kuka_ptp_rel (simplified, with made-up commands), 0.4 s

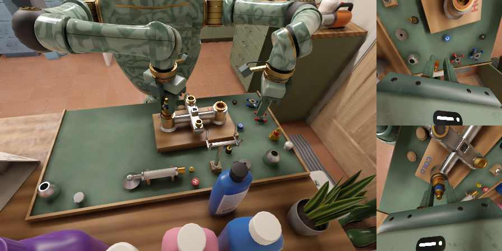R joints 115 12 -95 93 -109 105 -91, 461 2 1020, 0 0 -100, 67 75 0, 26. L joints 114 51 -95 95 -120 117 -110, 519 286 1032, -1 0 -100, -91 42 0, 22. Torso joints 280. Base. Camera 892 -19 1440, -63 13 -76, 17 98 3

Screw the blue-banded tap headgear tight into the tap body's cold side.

R: PTP_REL {A1 -2.25, A2 0.30, A3 2.72, A4 0.40, A5 -3.89, A6 3.23, A7 44.10}
R: GRIP(0.0)
L: PTP_REL {A1 -0.01, A2 -0.06, A3 -0.01, A4 -0.06, A5 0.00, A6 0.00, A7 0.00}
